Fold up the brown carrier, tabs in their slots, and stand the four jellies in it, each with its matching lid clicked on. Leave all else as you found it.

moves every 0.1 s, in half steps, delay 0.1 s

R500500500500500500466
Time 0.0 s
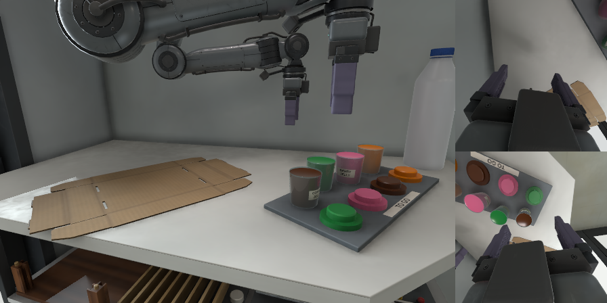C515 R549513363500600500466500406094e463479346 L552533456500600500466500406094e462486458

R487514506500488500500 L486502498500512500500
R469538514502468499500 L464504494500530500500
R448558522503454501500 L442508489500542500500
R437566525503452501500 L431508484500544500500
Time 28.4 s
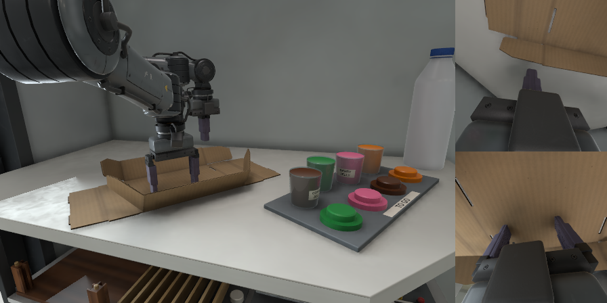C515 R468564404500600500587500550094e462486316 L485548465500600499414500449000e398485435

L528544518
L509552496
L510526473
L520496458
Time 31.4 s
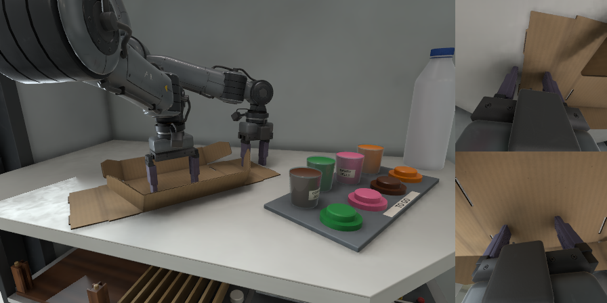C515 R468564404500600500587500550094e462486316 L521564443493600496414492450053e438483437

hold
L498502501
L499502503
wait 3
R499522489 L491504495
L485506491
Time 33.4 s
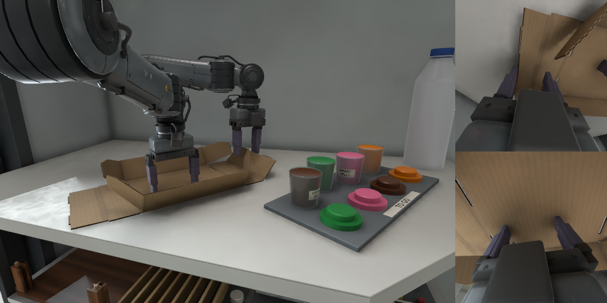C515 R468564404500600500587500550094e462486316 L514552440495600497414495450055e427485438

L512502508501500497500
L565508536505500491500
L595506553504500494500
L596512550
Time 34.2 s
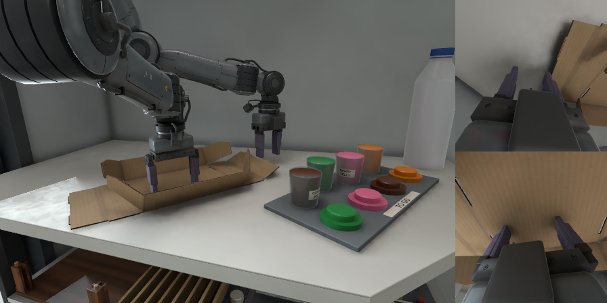C515 R468564404500600501587500550094e462486316 L533560451499600500413499450053e448479440

L471486485
L474464486
L465462481500500500500
L462462480
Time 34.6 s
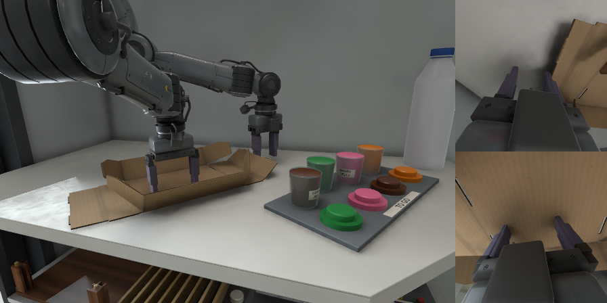C515 R468564404500600501587500550094e462486316 L530558448500600500413500450053e442482439

L459458479
L459456477
L452458473
L450460473
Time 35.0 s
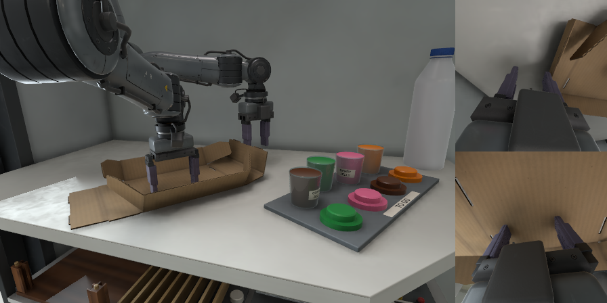C515 R468564404500600501587500550094e462486316 L522548444501600500413501450053e432485440

L445466471
L440476466
L434490462
L429502460
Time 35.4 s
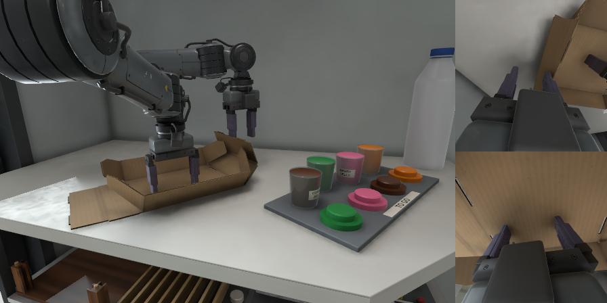C515 R468564404500600501587500550094e462486316 L510540437501600500414501450053e420486442

L429516460
L441522468
L489498496
L540468524
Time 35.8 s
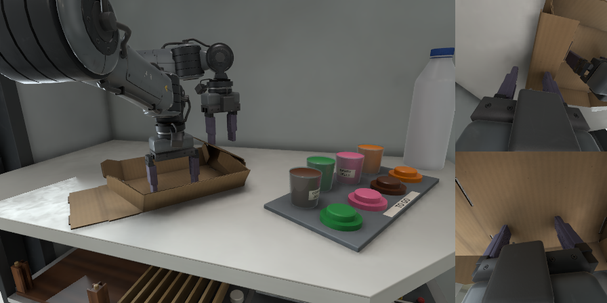C515 R468564404500600501587500550094e462486316 L496542429500600500414500450053e407486444

L565444536
R502520490 L556438531
R502504495 L526454512
R498482496497500499460 L491476495e498498514
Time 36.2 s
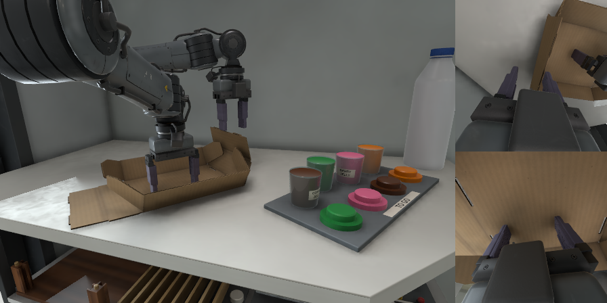C515 R468564404500600501587500550094e462486316 L507531435500600500413500450053e418486444

R486448493499500498460 L468494484e476498515
R472426491504500498460 L458502484
R447436476 L438506476
R422454465501500497467 L425512471
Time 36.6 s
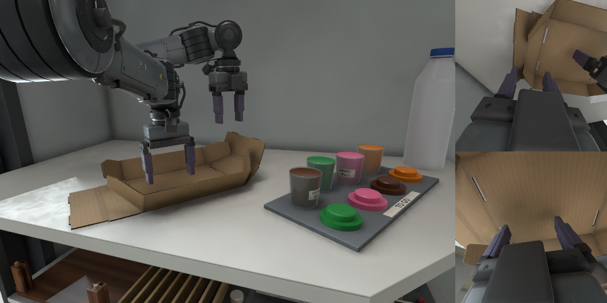C515 R466554402501600501587499550086e462485312 L501528433500600500414500450053e414486447

R408474463 L424532474
R407488461501500497500 L436552477
R402496459501500497500 L458576482
R403502457 L481594491
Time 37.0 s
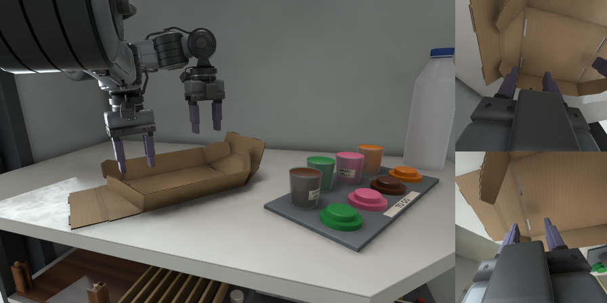C515 R447547394503600502587496550053e469484306 L486535427500600500413500450053e399484450

R406512458502500499500 L494596496
R410524462502500499500 L497590497
R436548470501500497500 L497572499
R458568480 L498554501
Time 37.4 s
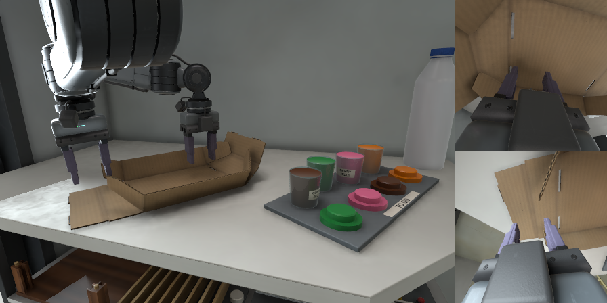C515 R426550385505600503587494550053e478483312 L483555425500600500414500450053e396484442

R480566490502500499500 L501536502
R492550497502500499500 L500522500
R500526500 L496518502
L492522502
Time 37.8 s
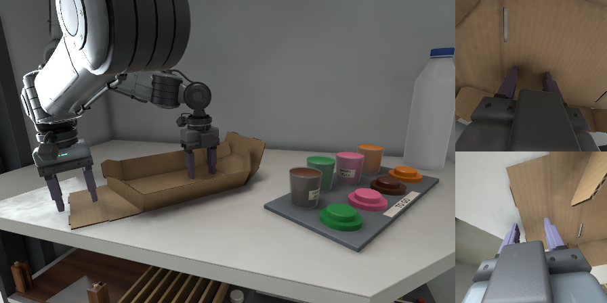C515 R420563382507600504587492549053e478484318 L483564426500600500413500450053e397485439

L490524502
hold
hold
R508502498500498500500
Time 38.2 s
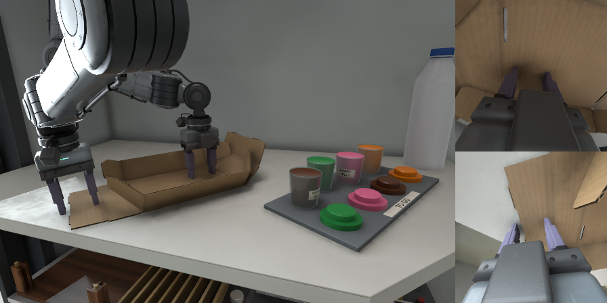C515 R420564382507600504586492550053e478484318 L483564426500600500413500450053e397484439

R518504501
R521504502499498498500 L487524501
R518502505 L487524500
R512498503
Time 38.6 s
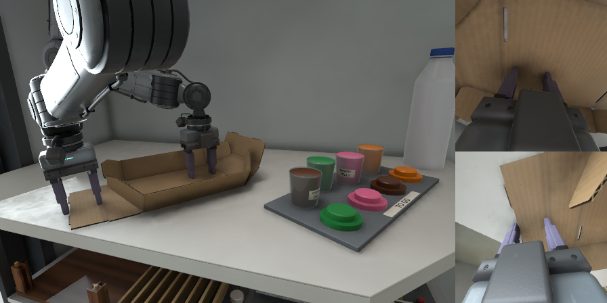C515 R423564382506600504586493551053e478484316 L483564426500600499413500450053e397484439

R511490504
R513478505501500497500
R517470508
R522468510
